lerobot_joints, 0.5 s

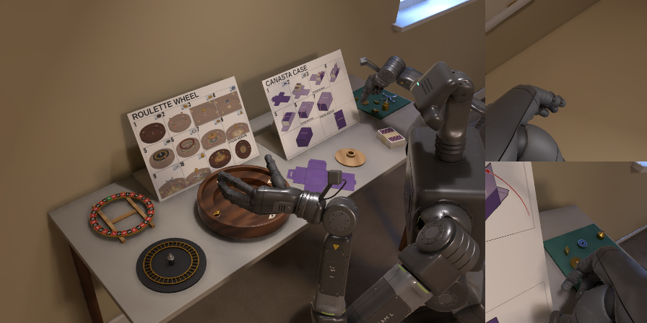R joints 119 130 -96 108 -129 76 -104, 206 -725 896, 34 0 -94, -4 -100 -1, 15, tips 15 25 124, 15 68 125, 6 43 74, -10 40 66, -22 39 60. L joints 50 30 -4 142 22 -81 121, 485 196 1194, 69 -71 14, -72 -70 3, 96, tips 15 12 123, 21 -106 124, 4 -106 125, -13 -107 122, -28 -104 102. Torso joints 204. Base. Camera 326 994 1824, 16 -78 -60, -98 -21 1
{"right_j1.pos": 119.4, "right_j2.pos": 129.9, "right_j3.pos": -95.6, "right_j4.pos": 107.9, "right_j5.pos": -128.6, "right_j6.pos": 75.6, "right_j7.pos": -103.6, "right_grip.pos": 16, "right_thumb_x.pos": 14.9, "right_thumb_y.pos": 25.4, "right_thumb_z.pos": 124.5, "right_index_x.pos": 15.5, "right_index_y.pos": 68.3, "right_index_z.pos": 125.4, "right_middle_x.pos": 6.1, "right_middle_y.pos": 43.5, "right_middle_z.pos": 74.5, "right_ring_x.pos": -9.9, "right_ring_y.pos": 40.5, "right_ring_z.pos": 65.7, "right_little_x.pos": -21.7, "right_little_y.pos": 38.8, "right_little_z.pos": 59.5, "left_j1.pos": 49.6, "left_j2.pos": 29.6, "left_j3.pos": -3.7, "left_j4.pos": 142.0, "left_j5.pos": 21.7, "left_j6.pos": -80.7, "left_j7.pos": 121.2, "left_grip.pos": 100, "left_thumb_x.pos": 15.0, "left_thumb_y.pos": 12.0, "left_thumb_z.pos": 123.1, "left_index_x.pos": 21.1, "left_index_y.pos": -105.7, "left_index_z.pos": 124.2, "left_middle_x.pos": 4.0, "left_middle_y.pos": -106.2, "left_middle_z.pos": 125.3, "left_ring_x.pos": -12.6, "left_ring_y.pos": -106.9, "left_ring_z.pos": 121.5, "left_little_x.pos": -28.2, "left_little_y.pos": -104.4, "left_little_z.pos": 102.2, "t1.pos": 203.5, "forward.pos": 0.0, "left.pos": 0.0, "turn_left.pos": 0.0}

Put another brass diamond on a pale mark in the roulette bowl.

{"right_j1.pos": 118.8, "right_j2.pos": 127.9, "right_j3.pos": -92.1, "right_j4.pos": 83.6, "right_j5.pos": -124.1, "right_j6.pos": 66.9, "right_j7.pos": -121.1, "right_grip.pos": 16, "right_thumb_x.pos": 14.8, "right_thumb_y.pos": 25.9, "right_thumb_z.pos": 124.4, "right_index_x.pos": 15.3, "right_index_y.pos": 68.5, "right_index_z.pos": 125.4, "right_middle_x.pos": 6.1, "right_middle_y.pos": 43.4, "right_middle_z.pos": 74.5, "right_ring_x.pos": -9.9, "right_ring_y.pos": 40.5, "right_ring_z.pos": 65.4, "right_little_x.pos": -21.6, "right_little_y.pos": 38.8, "right_little_z.pos": 59.6, "left_j1.pos": 49.8, "left_j2.pos": 29.7, "left_j3.pos": -3.6, "left_j4.pos": 142.0, "left_j5.pos": 21.7, "left_j6.pos": -80.8, "left_j7.pos": 121.2, "left_grip.pos": 100, "left_thumb_x.pos": 15.0, "left_thumb_y.pos": 11.9, "left_thumb_z.pos": 123.1, "left_index_x.pos": 21.1, "left_index_y.pos": -105.6, "left_index_z.pos": 124.2, "left_middle_x.pos": 4.0, "left_middle_y.pos": -106.2, "left_middle_z.pos": 125.3, "left_ring_x.pos": -12.6, "left_ring_y.pos": -106.9, "left_ring_z.pos": 121.5, "left_little_x.pos": -28.2, "left_little_y.pos": -104.4, "left_little_z.pos": 102.2, "t1.pos": 203.3, "forward.pos": 0.0, "left.pos": -0.3, "turn_left.pos": 0.0}
